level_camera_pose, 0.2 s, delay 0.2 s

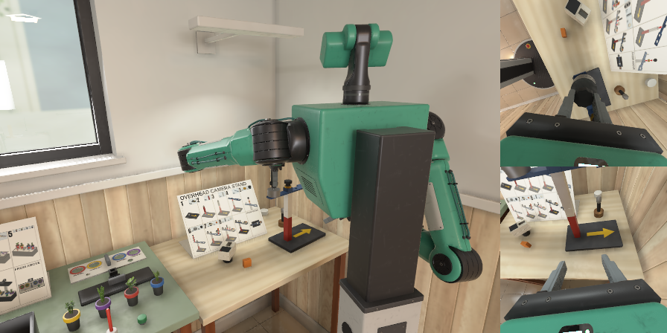R 342 570 1204, -54 64 55, 72 0 70, 69. L 97 429 1285, -1 100 0, -11 0 99, 34. Base. Camera 766, -1 26 96, 100 3 0
R585643551446564555572500570069 L524607571499600500489500599034 B500500500

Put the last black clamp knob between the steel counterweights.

L524608571499600500489499599001
